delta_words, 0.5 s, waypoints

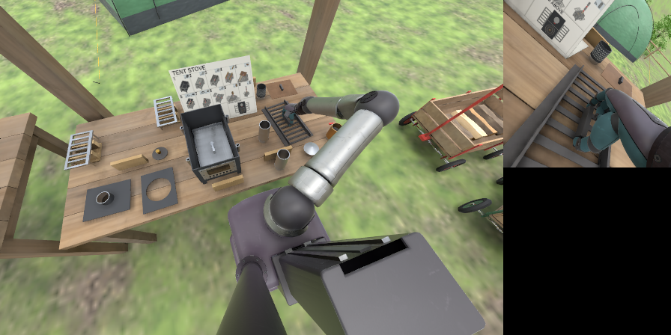R 211 778 695, 0 100 0, -42 0 91, 42, tips 15 7 125, 15 85 126, 6 44 74, -10 40 66, -21 39 59. Base. Camera 801, 0 90 44, 100 0 0

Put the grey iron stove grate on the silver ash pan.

R up 13 tipaway 0 close 17t503537492i504462491m500500494r500500494l501501495 B500501500
